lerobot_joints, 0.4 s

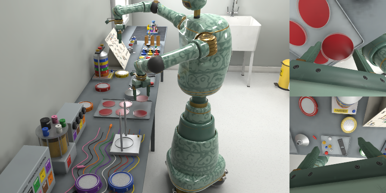R joints 126 54 -122 79 141 -104 48, 522 -404 320, 1 1 -100, 7 -100 -1, 105. L joints 86 22 -108 102 101 -85 43, 405 72 76, -1 2 -100, -91 -41 0, 86. Torso joints 368. Base. Camera 559 1746 920, -9 -89 -45, -99 11 -1
{"right_j1.pos": 125.7, "right_j2.pos": 53.6, "right_j3.pos": -122.2, "right_j4.pos": 79.3, "right_j5.pos": 141.2, "right_j6.pos": -103.5, "right_j7.pos": 48.2, "right_grip.pos": 95, "left_j1.pos": 85.6, "left_j2.pos": 22.0, "left_j3.pos": -108.4, "left_j4.pos": 101.9, "left_j5.pos": 100.6, "left_j6.pos": -85.3, "left_j7.pos": 42.9, "left_grip.pos": 78, "t1.pos": 368.0, "forward.pos": 0.0, "left.pos": 0.0, "turn_left.pos": 0.0}

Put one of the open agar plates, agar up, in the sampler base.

{"right_j1.pos": 125.7, "right_j2.pos": 53.6, "right_j3.pos": -122.2, "right_j4.pos": 79.3, "right_j5.pos": 141.1, "right_j6.pos": -103.5, "right_j7.pos": 48.2, "right_grip.pos": 95, "left_j1.pos": 95.3, "left_j2.pos": 33.1, "left_j3.pos": -105.9, "left_j4.pos": 108.7, "left_j5.pos": 111.6, "left_j6.pos": -90.9, "left_j7.pos": 37.7, "left_grip.pos": 76, "t1.pos": 368.0, "forward.pos": 0.0, "left.pos": 0.1, "turn_left.pos": 0.0}
